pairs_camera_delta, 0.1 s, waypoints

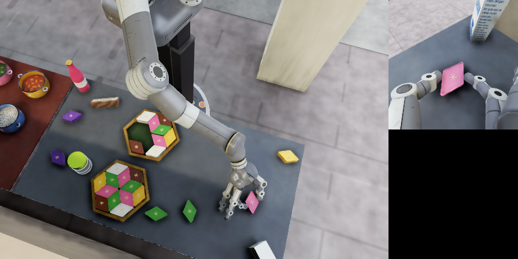R 230 285 1185, 33 86 38, -88 43 -20, 47, tips 0 -37 176, 30 125 157, 0 34 178, -30 125 157. Camera 2034, 2 -40 -92

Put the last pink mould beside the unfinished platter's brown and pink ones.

position x=+0 y=+0 z=+0 rotation rx=+0.1 ry=-0.1 rz=+0.6 grip=-3 thumb thumb_x=+0 thumb_y=+1 thumb_z=+0 index index_x=+0 index_y=-1 index_z=+0 middle middle_x=+0 middle_y=-3 middle_z=+0 ring ring_x=+0 ring_y=-1 ring_z=+1
